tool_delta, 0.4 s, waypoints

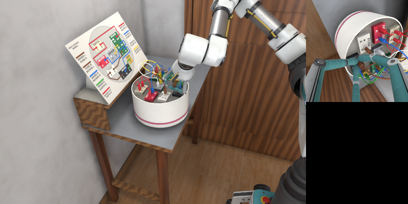R 56 585 839, -15 85 50, -30 -53 80, 3, tips 0 -4 196, 10 4 198, -9 3 198. Base. Camera 1553, -4 61 79, 100 7 0

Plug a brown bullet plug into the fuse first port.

R543514531498500508502t500508497i479493491m519492492 B500500500
